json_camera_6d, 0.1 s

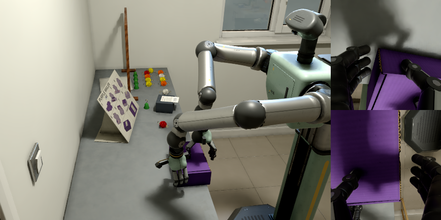R 165 214 1431, 0 88 48, 99 -6 9, 90, tips 0 -55 145, 23 52 147, 0 52 147, -23 52 147. L 51 296 1354, 3 77 63, -33 -59 74, 54, tips 0 37 145, 23 -35 146, 0 -35 146, -23 -35 146. Base. Camera 981, 1 -87 -49
{"right": {"position": [0.165, 0.214, 1.431], "rotation": [-0.110, -0.479, 0.871, 0.994, -0.057, 0.094], "gripper": 0.090, "thumb": [0.000, -0.055, 0.145], "index": [0.023, 0.052, 0.147], "middle": [0.000, 0.052, 0.147], "ring": [-0.023, 0.052, 0.147]}, "left": {"position": [0.051, 0.296, 1.354], "rotation": [-0.942, 0.235, -0.238, -0.333, -0.590, 0.735], "gripper": 0.054, "thumb": [0.000, 0.037, 0.145], "index": [0.023, -0.035, 0.146], "middle": [0.000, -0.035, 0.146], "ring": [-0.023, -0.035, 0.146]}, "base": [0.000, 0.000, 0.000]}

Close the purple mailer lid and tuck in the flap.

{"right": {"position": [0.166, 0.217, 1.433], "rotation": [-0.110, -0.479, 0.871, 0.994, -0.073, 0.086], "gripper": 0.096, "thumb": [0.000, -0.060, 0.144], "index": [0.023, 0.053, 0.147], "middle": [0.000, 0.054, 0.146], "ring": [-0.023, 0.053, 0.146]}, "left": {"position": [0.051, 0.297, 1.354], "rotation": [-0.943, 0.234, -0.236, -0.331, -0.590, 0.737], "gripper": 0.054, "thumb": [0.000, 0.037, 0.145], "index": [0.023, -0.035, 0.146], "middle": [0.000, -0.034, 0.147], "ring": [-0.023, -0.035, 0.146]}, "base": [0.000, 0.000, 0.000]}
